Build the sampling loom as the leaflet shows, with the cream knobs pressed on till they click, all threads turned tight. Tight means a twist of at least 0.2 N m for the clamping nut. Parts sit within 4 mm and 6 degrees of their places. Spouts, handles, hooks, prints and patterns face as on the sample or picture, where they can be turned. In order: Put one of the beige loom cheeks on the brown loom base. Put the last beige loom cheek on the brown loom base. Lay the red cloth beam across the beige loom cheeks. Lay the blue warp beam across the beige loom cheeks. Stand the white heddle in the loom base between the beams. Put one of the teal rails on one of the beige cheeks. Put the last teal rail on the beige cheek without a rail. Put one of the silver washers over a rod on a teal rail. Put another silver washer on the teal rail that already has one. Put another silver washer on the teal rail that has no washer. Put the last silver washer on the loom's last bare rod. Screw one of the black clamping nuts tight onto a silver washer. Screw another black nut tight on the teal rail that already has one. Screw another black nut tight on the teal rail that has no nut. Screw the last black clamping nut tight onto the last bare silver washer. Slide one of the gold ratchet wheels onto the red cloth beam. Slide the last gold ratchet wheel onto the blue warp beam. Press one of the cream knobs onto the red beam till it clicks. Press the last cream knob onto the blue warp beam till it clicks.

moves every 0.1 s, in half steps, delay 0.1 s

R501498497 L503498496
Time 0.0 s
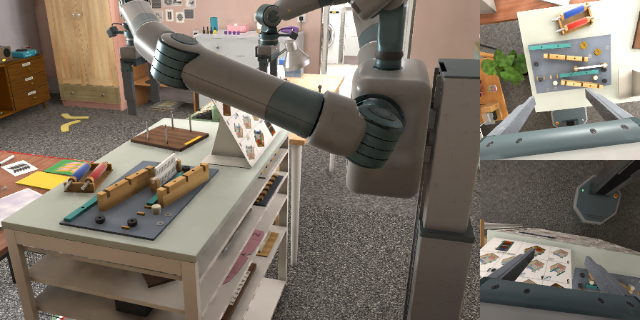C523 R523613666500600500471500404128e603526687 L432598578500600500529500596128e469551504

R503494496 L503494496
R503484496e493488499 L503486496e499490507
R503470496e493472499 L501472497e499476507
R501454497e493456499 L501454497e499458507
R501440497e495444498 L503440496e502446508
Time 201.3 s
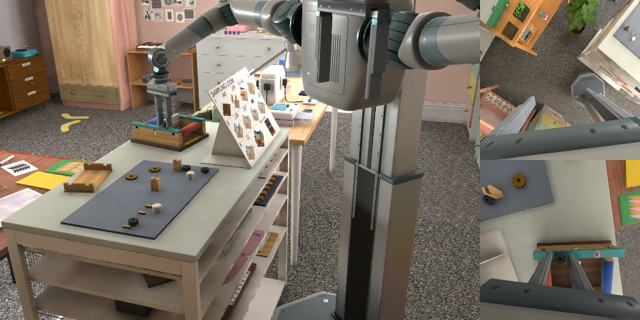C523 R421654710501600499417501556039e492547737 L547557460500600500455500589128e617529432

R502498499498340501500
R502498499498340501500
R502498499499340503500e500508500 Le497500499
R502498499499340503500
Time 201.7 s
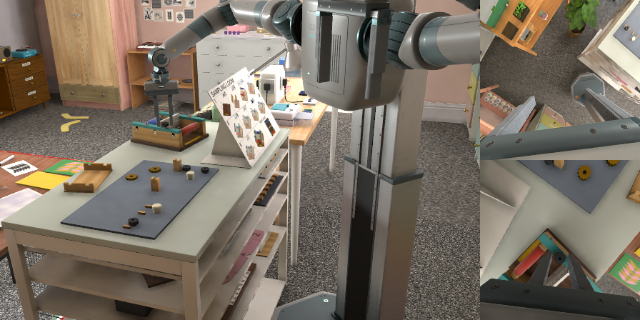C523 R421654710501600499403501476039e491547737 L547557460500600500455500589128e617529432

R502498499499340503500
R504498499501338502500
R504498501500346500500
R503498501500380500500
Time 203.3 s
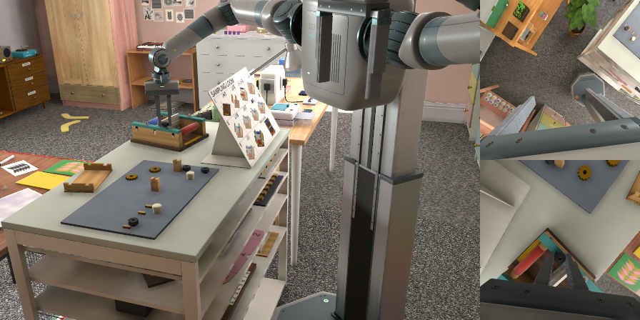C523 R421654710500600499400500496028e492547737 L547557460500600500455500589128e617529432

R504498501501660496500
R504498501501660496500
R504498499501660496500
R504498499499660496500e497512499 Le497500499
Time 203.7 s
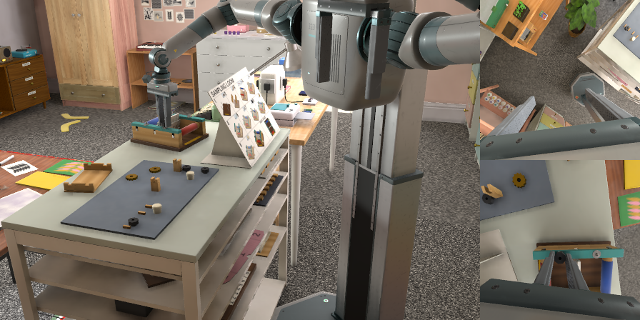C523 R421654710499600500430500572028e492546737 L547557460500600500455500589128e617529432

R504498499499660496500
R504498499499662496500
R504498499499664496500
R504498499499662496500
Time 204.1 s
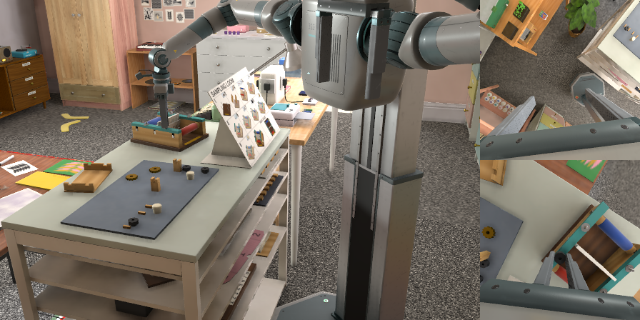C523 R421654710500600500505500600028e492547737 L547557460500600500455500589128e617530432

R504498499499660498500
R504498501499660498500
R504498501499660498500
R504498501499660498500
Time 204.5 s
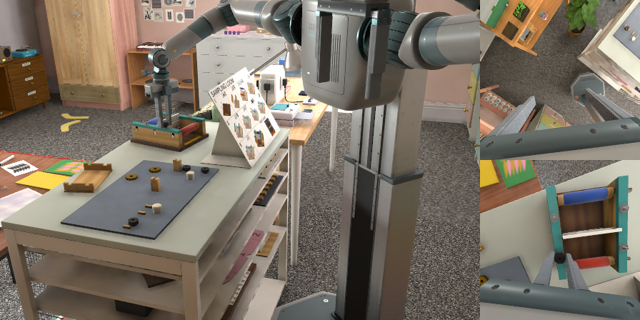C523 R421654710500600500578500562028e492547737 L547557460500600500455500589128e617530432

R504498501499660498500
R504498501499660498500
R504498501499654498500
R504498501499620498500
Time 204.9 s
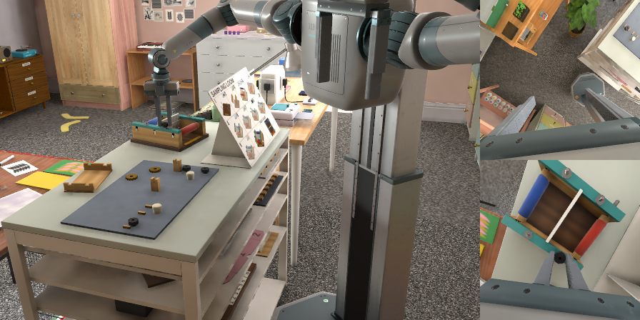C523 R421655710500600500599500484028e492547737 L547557460500600500455500589128e617530432

R504498501499580498500
hold
hold
hold
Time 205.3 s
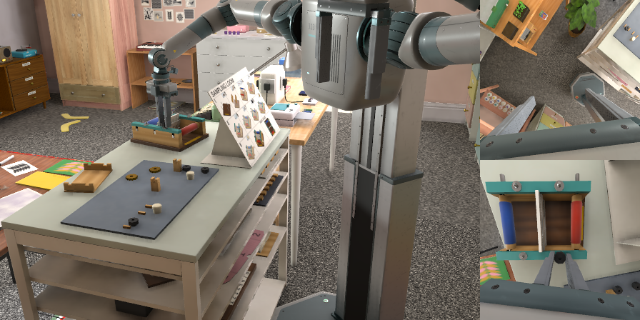C523 R421655710500600500577500436028e492547737 L547557460500600500455500589128e617530432

hold
hold
R504498501497454499511
R504498501497406499500
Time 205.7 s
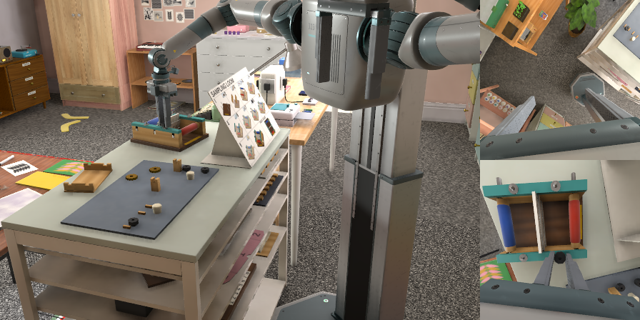C523 R421655710500600500575500434028e492547737 L547557460500600500455500589128e617530432

R502498499498366501500
R502498499498348501500
R501498497498344501500
R502498499498342501500
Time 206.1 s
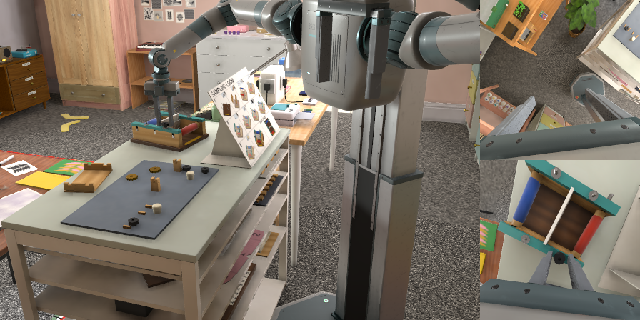C523 R422655710501600499600499493039e492547737 L547557460500600500455500589128e617530432

R502498499498340501500
R502496499499340503500
R502496499499340503500
R502496499499340503500
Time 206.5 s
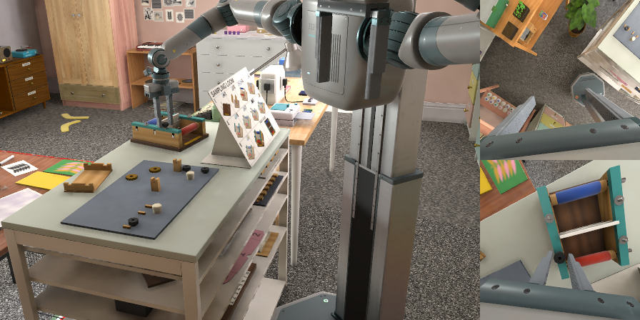C523 R421655710501600499572500569039e491547737 L547557460500600500455500589128e617530432

R502498499499340503500e503508501 Le497500499
R502498499498340501500
R502498499498338501500
R502498499498334501500
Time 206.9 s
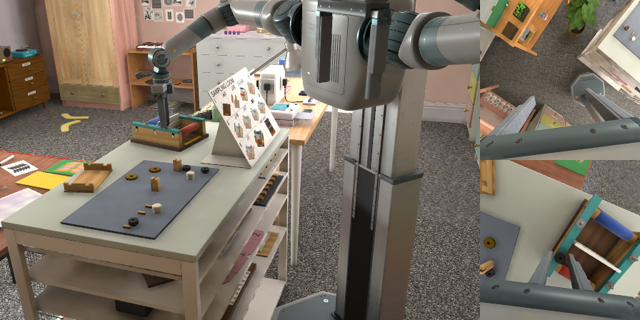C523 R421654710501600499499501600039e492547737 L547557460500600500455500589128e617530432

R503498501498338501500
R503498501499340503500
R503498501499340503500
R502498499499340503500
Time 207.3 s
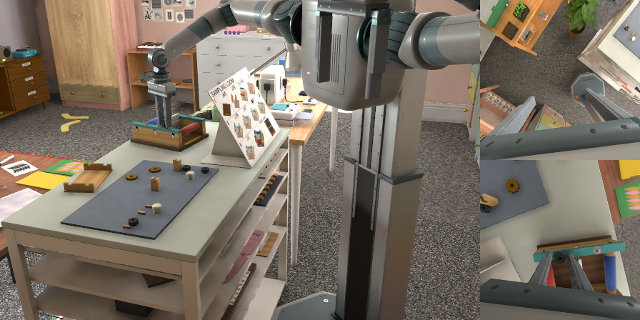C523 R421655710501600499424501565039e492548737 L547557460500600500455500589128e617530432

R502498499498340501500
R502498499498340501500
R502498499498340501500
R502498499498340501500
